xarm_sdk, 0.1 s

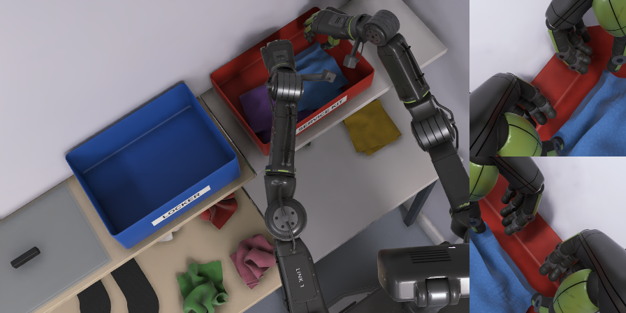R 695 -239 446, 26 11 -96, 87 41 28, 23, tips 15 28 124, 21 66 125, 4 66 125, -13 66 122, -27 68 110. L 697 -135 440, 25 -11 -96, -86 43 -28, 23, tips 15 -28 124, 21 -66 125, 4 -66 125, -12 -66 122, -28 -68 109. Base. Camera -20 321 1932, 36 -13 -92, -55 -83 -10
right.set_servo_cartesian([695.1, -239.2, 445.7, 163.6, 0.7, 115.0])
right.set_gripper_position(203)
right.move_thumb(15.3, 27.8, 124.2)
right.move_index(20.8, 65.7, 125.1)
right.move_middle(4.1, 65.8, 125.4)
right.move_ring(-12.6, 66.1, 121.7)
right.move_little(-27.3, 68.5, 109.6)
left.set_servo_cartesian([697.0, -135.1, 440.4, -163.9, 0.8, -116.6])
left.set_gripper_position(207)
left.move_thumb(15.2, -27.6, 124.2)
left.move_index(21.1, -66.0, 125.0)
left.move_middle(4.1, -66.0, 125.2)
left.move_ring(-12.4, -66.1, 121.7)
left.move_little(-27.6, -67.9, 109.1)
base.move(0.0, 0.0, 0.0)

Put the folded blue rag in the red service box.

right.set_servo_cartesian([690.5, -240.5, 463.9, 163.4, 0.9, 115.0])
right.set_gripper_position(202)
right.move_thumb(15.3, 28.0, 124.2)
right.move_index(20.7, 65.9, 125.3)
right.move_middle(4.1, 65.6, 125.3)
right.move_ring(-12.5, 65.7, 121.7)
right.move_little(-27.4, 67.9, 109.5)
left.set_servo_cartesian([693.4, -134.2, 459.5, -163.9, 0.8, -116.6])
left.set_gripper_position(205)
left.move_thumb(15.0, -27.0, 124.4)
left.move_index(21.4, -66.6, 125.2)
left.move_middle(4.1, -66.2, 125.4)
base.move(0.2, 0.0, 0.0)
